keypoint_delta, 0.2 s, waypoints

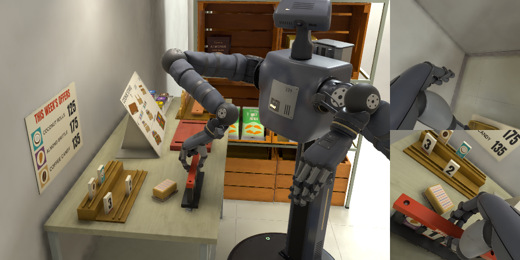R -7 661 1147, -2 100 -2, -99 -2 13, 16, tips 14 31 123, 24 61 125, 6 62 124, -11 43 56, -22 42 51. L 265 484 750, 0 100 0, 83 0 55, 96, tips 15 12 123, 21 -106 124, 4 -106 125, -13 -107 122, -28 -104 102. Camera 752, 0 41 91, 100 0 0

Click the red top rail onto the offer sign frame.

R498519499490499506519501502t505534485i497481493m499484493r500499500l500499500 L497501498500499501500500501
